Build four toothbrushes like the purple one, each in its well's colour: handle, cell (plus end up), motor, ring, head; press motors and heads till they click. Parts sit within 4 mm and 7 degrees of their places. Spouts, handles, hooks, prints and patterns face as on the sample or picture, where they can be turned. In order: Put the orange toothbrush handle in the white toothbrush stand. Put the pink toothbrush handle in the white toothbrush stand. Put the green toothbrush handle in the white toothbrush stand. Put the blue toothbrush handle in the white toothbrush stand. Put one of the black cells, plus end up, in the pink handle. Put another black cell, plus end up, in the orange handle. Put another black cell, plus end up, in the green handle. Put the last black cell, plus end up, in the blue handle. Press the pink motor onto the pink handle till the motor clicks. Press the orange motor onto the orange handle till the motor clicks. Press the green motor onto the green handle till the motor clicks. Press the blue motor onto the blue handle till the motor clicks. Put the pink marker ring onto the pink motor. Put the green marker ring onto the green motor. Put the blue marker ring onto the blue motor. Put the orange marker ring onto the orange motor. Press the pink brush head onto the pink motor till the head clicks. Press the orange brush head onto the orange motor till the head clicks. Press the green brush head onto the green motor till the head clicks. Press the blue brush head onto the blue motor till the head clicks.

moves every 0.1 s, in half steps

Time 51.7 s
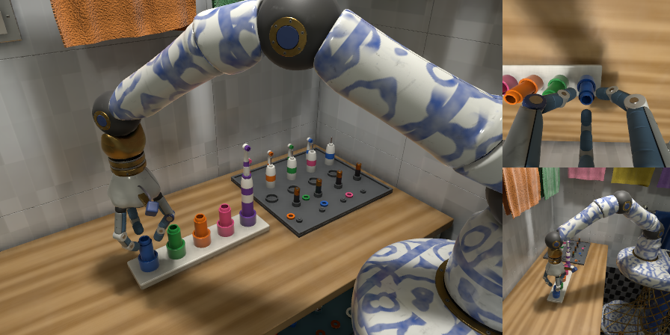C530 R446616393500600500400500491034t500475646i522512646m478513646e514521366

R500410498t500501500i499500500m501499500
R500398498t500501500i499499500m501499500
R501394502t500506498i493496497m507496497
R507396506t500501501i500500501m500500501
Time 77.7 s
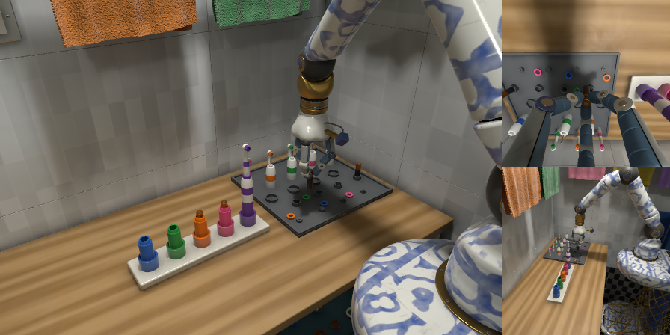C530 R529612440500600501400500494009t500487646i511506646m489506646e553496384

R439486415
R439486415
R438486417498498500500
R438486417
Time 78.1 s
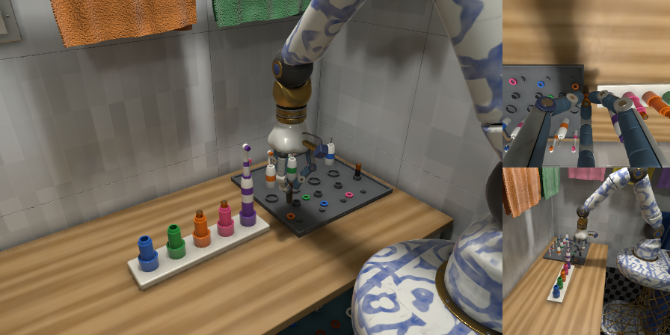C530 R516609421500600500400500493009t500487646i511506646m489506646e550492372

R436486418
R434486418
R431486421
R427486427
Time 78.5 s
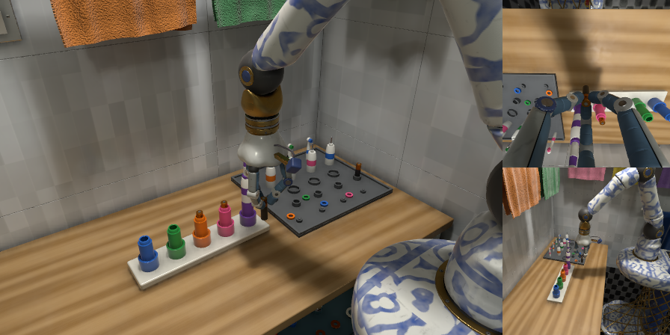C530 R501606403500600500400500493009t500487646i511506646m489506646e547490364

R422486431500498502500
R416486438
R408486455e455520481
R403488476500500500500
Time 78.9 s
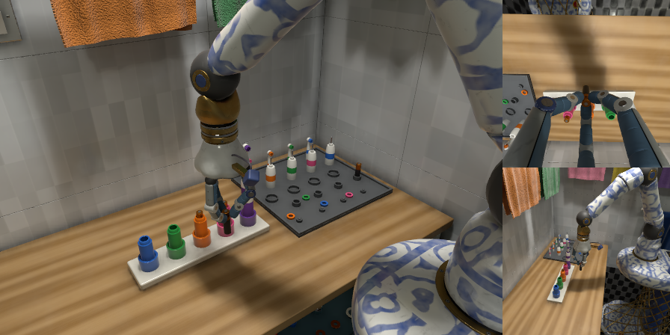C530 R483603390500600500400500492009t500487646i511506646m489506646e540492358

R402490507
R407492533
R421498553
R440508559
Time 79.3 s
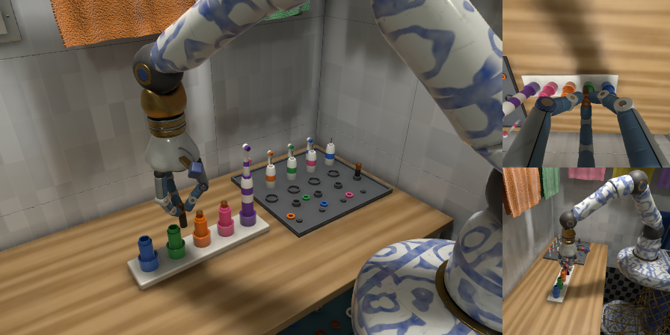C530 R463601395501600500400501492009t500487646i511506646m489506646e528503362

R464518547
R483522529
R493514513
R499504504
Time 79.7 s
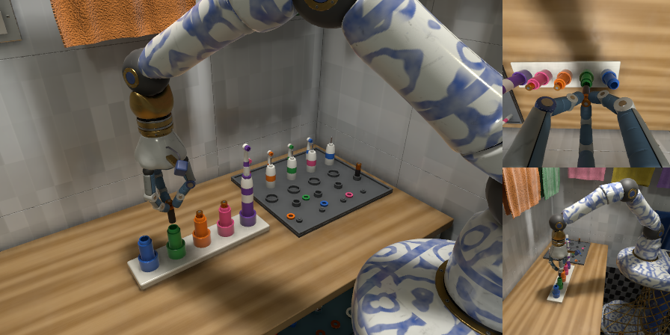C530 R458605402500600500400500492009t500487646i511506646m489506646e523509367

hold
hold
R502508499501498502500
R502516499
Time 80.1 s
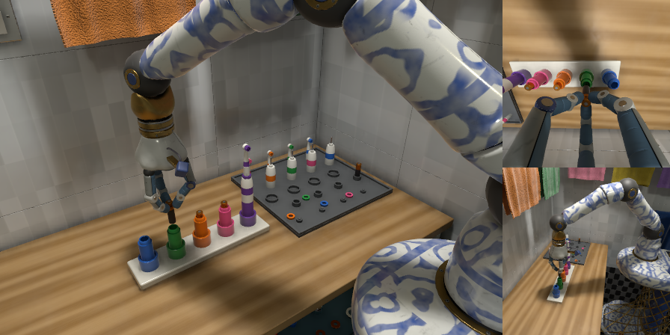C530 R458606402499600500400499492009t500487646i511506646m489506646e523509366

R500516498
R500516500
R500516500
R502520500
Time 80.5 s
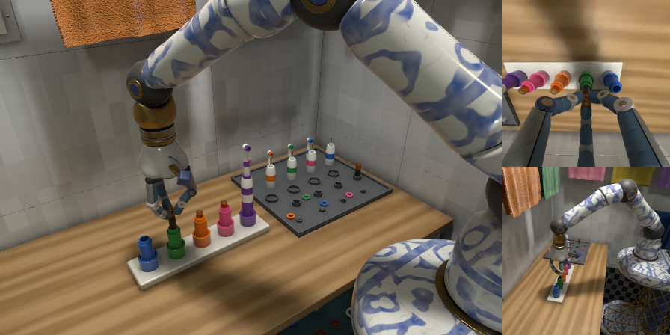C530 R458610401499600501400499491009t500487646i511506646m489506646e522510367

R502524500
R500526500
R500526500
R500524500
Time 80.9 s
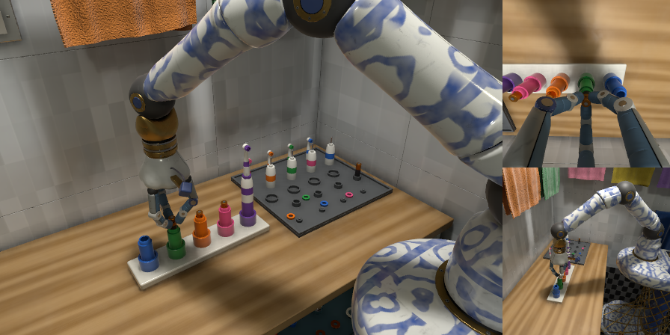C530 R458615401499600500400499491009t500487646i511506646m489506646e520512368

R500512500
hold
R502500500
hold
Rt500507497i490494494m510494494
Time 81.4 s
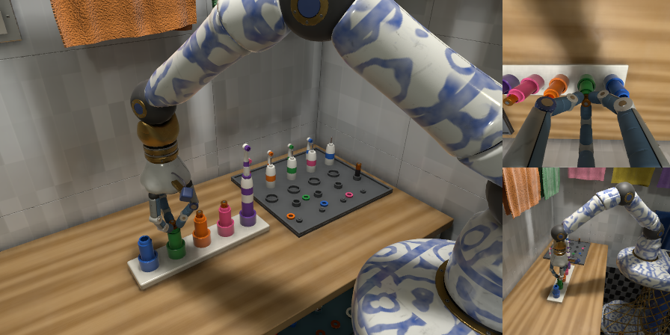C530 R458617401499600501400499491009t500487646i511506646m489506646e520513368

Rt500502499i497498498m504498498
Rt500499500i501500500m499500500
Rt500499500i501501500m499501500
Rt500498500i501501500m499501500
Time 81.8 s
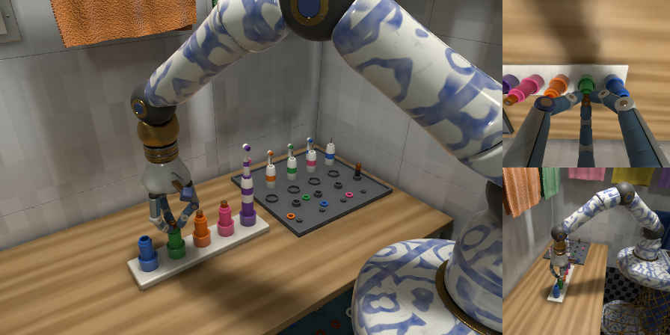C530 R458617401499600500400499491012t500485646i512507647m488507647e520513368

Rt500498500i502501500m498501500
Ri502501500
Ri502501500m498501500
R500496500t500498500i502502500m498502500
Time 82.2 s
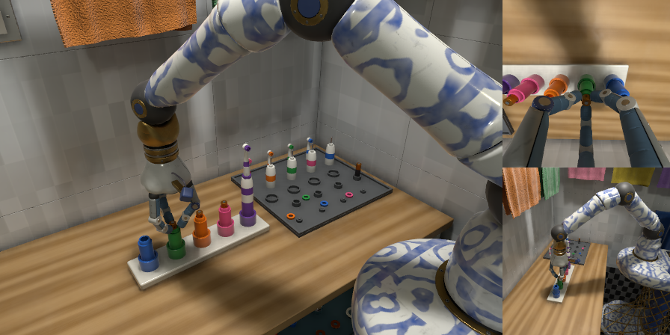C530 R458617401499600501400499491016t500484646i514508647m486508647e520513368

R500484500t500495500i504503500m495503500
R500470498
R507460489m497502500
R518460478i502501500
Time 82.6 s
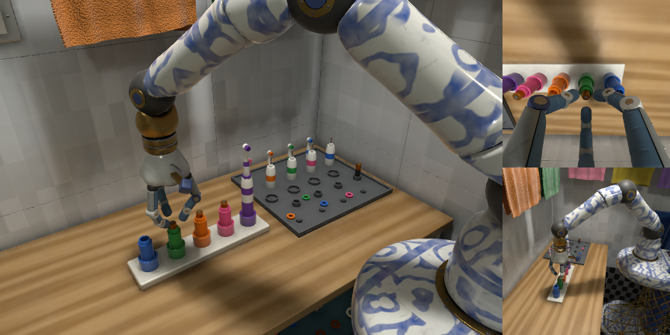C530 R459612401499600501400499491026t500479646i518510647m482511647e522510367

R539470458500502500500
R561482445
R582494450
R596500468
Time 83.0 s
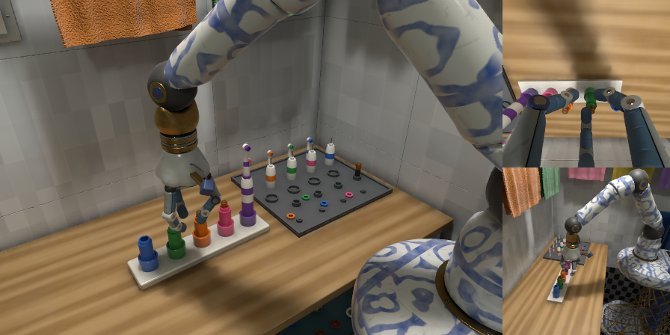C530 R471607391498600501400498492027t500479646i519511647m481511647e532499360

R602504496
R601506523e547470501
R596506544
R591506557
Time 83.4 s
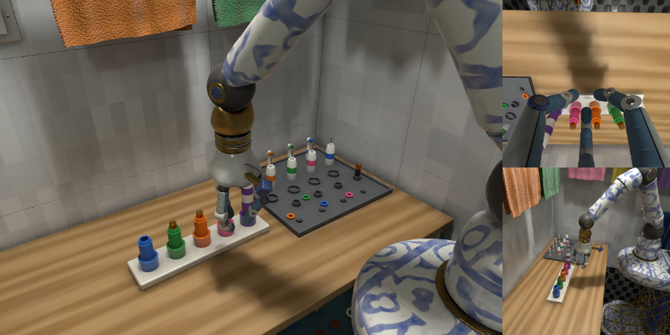C530 R493609394498600501400498492027t500479646i519511647m481511647e543491360

R584508568499502498500
R579508573
R574506576
R573506578
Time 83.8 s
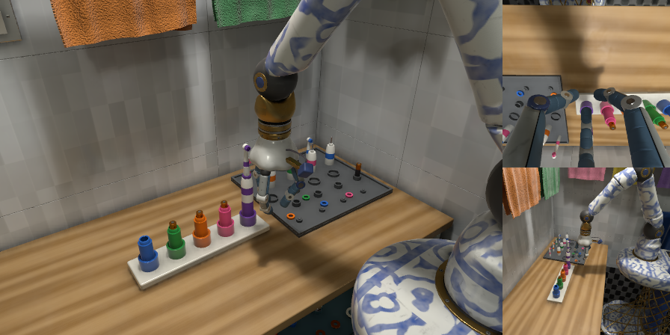C530 R510610410499600500400499493027t500479646i519511647m481511647e549490368

R573508582
R570508583
R568506583
R566506582
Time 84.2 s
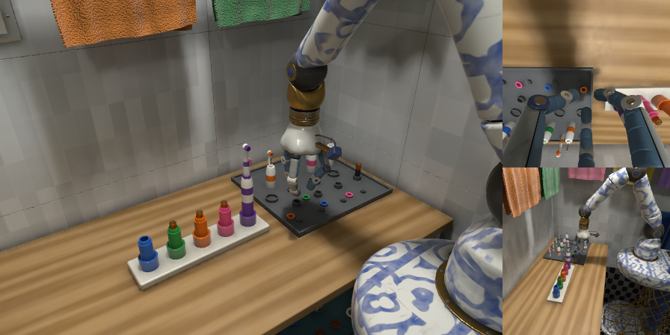C530 R525612428499600500400499493027t500479646i519511647m481511647e554492378

R566506582500502498500e509520546
R568506585e509524546
R568508585
R568508583
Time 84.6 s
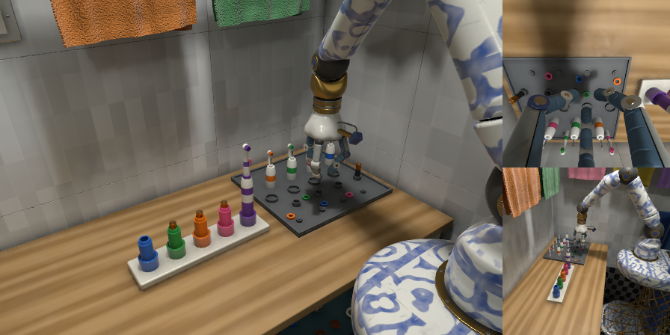C530 R540614447500600500400500494027t500479646i519511647m481511647e557497388

R569506581
R571508579
R573510578
R572512575
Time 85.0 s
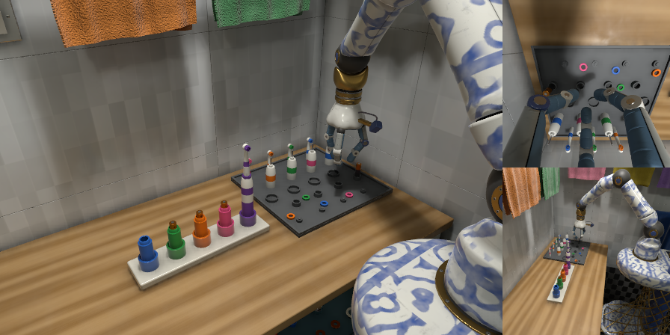C530 R556615465500600500400500494027t500479646i519511647m481511647e563505400

R568518566
R563524553
R545528536
R524526518
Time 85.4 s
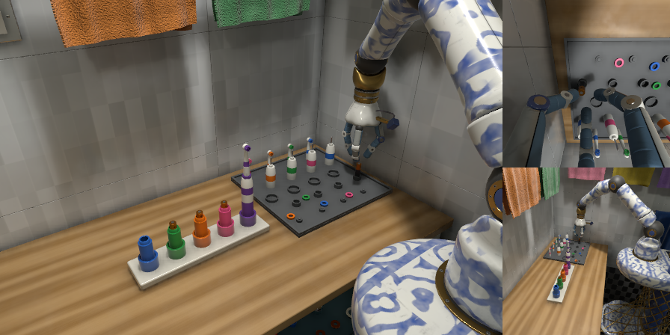C530 R569620477499600500400499494027t500479646i519511647m481511647e570513409

R509516506
hold
hold
hold
hold
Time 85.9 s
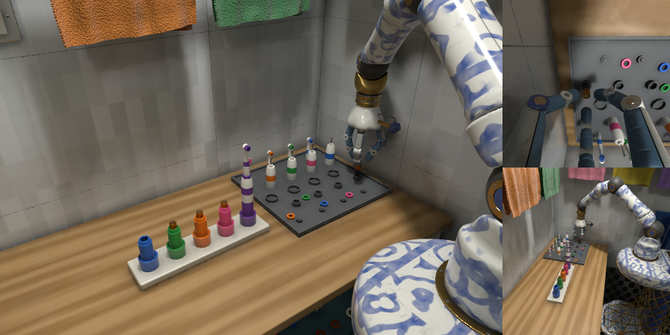C530 R570622478500600500400500494027t500479646i519511647m481511647e570514410

R500510500
R500520502498500500500
R500526502
R500524500
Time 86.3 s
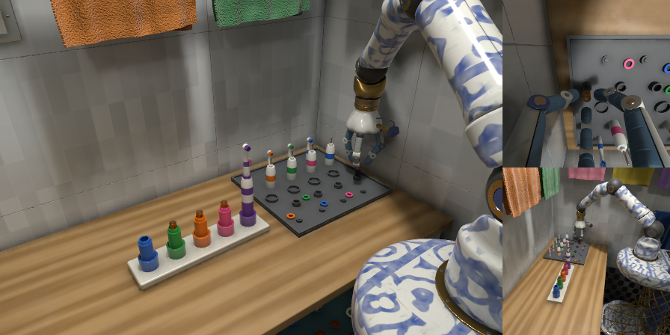C530 R570626478500600499400500494027t500479646i519511647m481511647e570517412

R500514498
hold
hold
Rt500502500i498498500m503498500
Rt500505500i496497500m505497500
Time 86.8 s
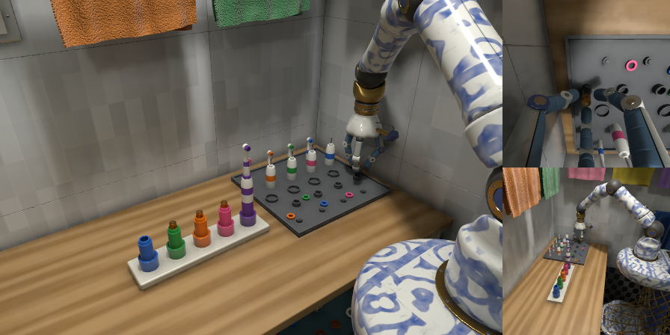C530 R570628478500600500400500494026t500479646i519511647m482511647e570517412

hold
Rt500505500i495498500m505497500
Rt500505500i495498500m505497500
Rt500505500i495498500m505497500
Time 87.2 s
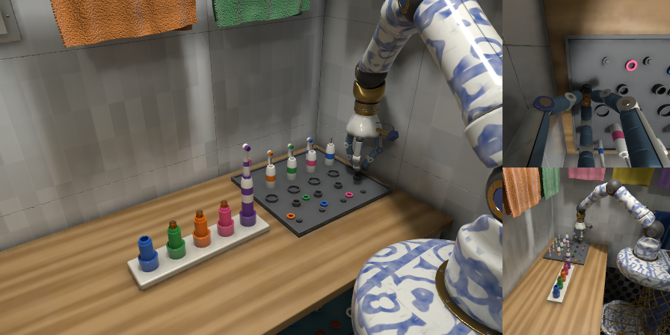C530 R570628478500600500400500494014t500485646i513508647m488507647e570517412

Rt500505500i495497500m505497500
Rt500502499i497498498m504497498
Rt500506497i492495495m509494494
Rt500510494i487492491m514492490
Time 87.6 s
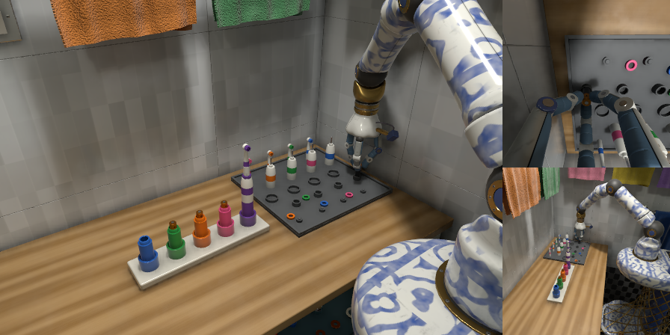C530 R570628478500600500400500494010t500487647i512507647m489506647e570517412

R500498500i486492492m514492491
R500488500e491494496
R498476500i487493492e490488489
R491462496
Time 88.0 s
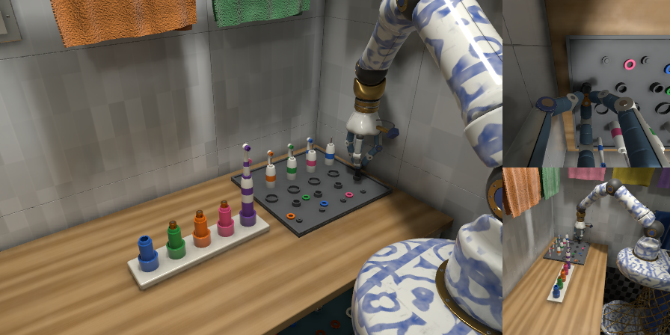C530 R570626478500600500400500494009t500488646i511506646m490506647e569516411

R484454488
R462458470
R438466450
R426474434
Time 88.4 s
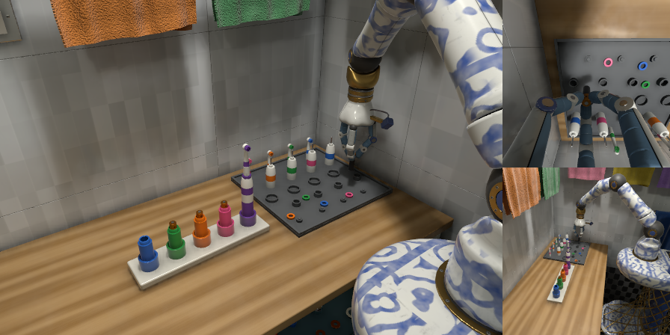C530 R561617471500600500400500494009t500488646i511506646m490506647e565508404

R423480427
R424484424
R425488422
R425488420
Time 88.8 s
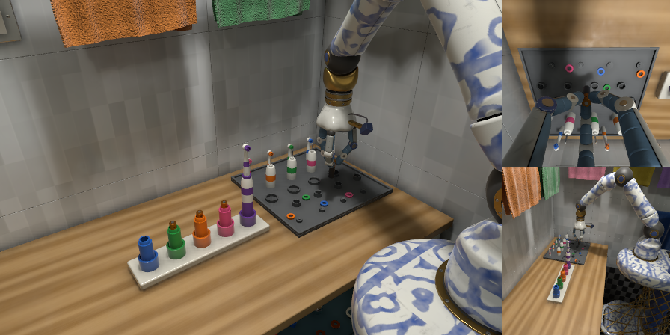C530 R545613455500600500400500494009t500488646i511506646m490506647e559500393

R427488418
R430488417
R430488417
R427486418
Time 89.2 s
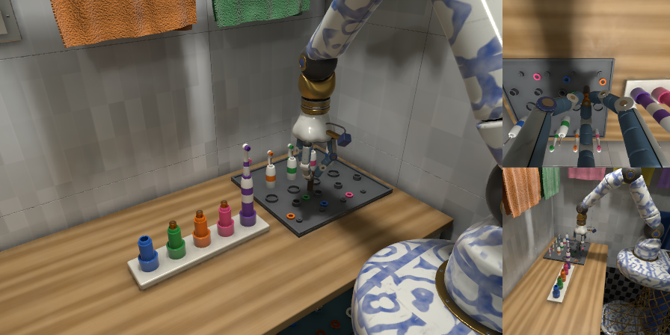C530 R529611436500600500400500494009t500488646i511506646m490506647e554494381

R427486418500498500500e478482447
R430488417
R430488417
R427488420
